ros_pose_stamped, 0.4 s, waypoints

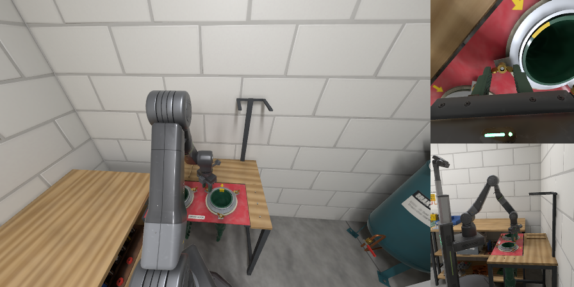R 382 -324 44, 0 0 -100, -97 -22 0, 38. Camera -96 -52 728, 68 -47 -56, -57 -82 0
pose: {position: {x: 0.3822, y: -0.3240, z: 0.0440}, orientation: {x: -0.782, y: 0.623, z: -0.001, w: 0.002}}
gripper: {position: 0.0379}

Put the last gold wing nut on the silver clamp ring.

pose: {position: {x: 0.3821, y: -0.3243, z: 0.0442}, orientation: {x: -0.783, y: 0.622, z: -0.001, w: 0.002}}
gripper: {position: 0.0489}
